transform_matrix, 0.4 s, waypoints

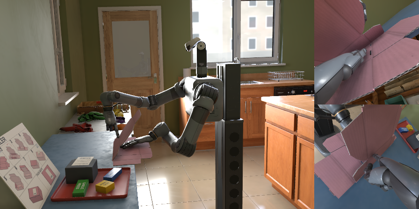R 602 -159 877, 10 -40 -91, -21 89 -41, 0, tips 36 81 87, 34 148 90, 6 41 65, -13 37 59. L 455 -49 752, 35 8 -93, -91 -19 -36, 29, tips 57 -103 74, 33 -144 95, 6 -155 99, -22 -145 96. Base. Camera 486 1763 1351, -9 -98 -16, -99 10 -4
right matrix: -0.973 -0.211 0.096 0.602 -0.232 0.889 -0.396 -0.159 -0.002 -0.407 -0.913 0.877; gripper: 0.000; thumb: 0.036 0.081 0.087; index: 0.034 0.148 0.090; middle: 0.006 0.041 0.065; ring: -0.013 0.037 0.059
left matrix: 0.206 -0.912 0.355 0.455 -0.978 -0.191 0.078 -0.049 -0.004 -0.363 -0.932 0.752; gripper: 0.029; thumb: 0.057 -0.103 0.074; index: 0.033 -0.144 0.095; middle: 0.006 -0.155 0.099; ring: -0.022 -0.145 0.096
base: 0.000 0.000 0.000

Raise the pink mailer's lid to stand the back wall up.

right matrix: -0.979 -0.179 0.092 0.578 -0.201 0.861 -0.467 -0.158 0.005 -0.476 -0.879 0.857; thumb: 0.036 0.082 0.087; index: 0.033 0.136 0.104
left matrix: 0.198 -0.935 0.294 0.453 -0.980 -0.185 0.070 -0.048 -0.011 -0.303 -0.953 0.740; gripper: 0.015; thumb: 0.058 -0.104 0.074; index: 0.032 -0.133 0.106; middle: 0.006 -0.147 0.107; ring: -0.021 -0.135 0.106
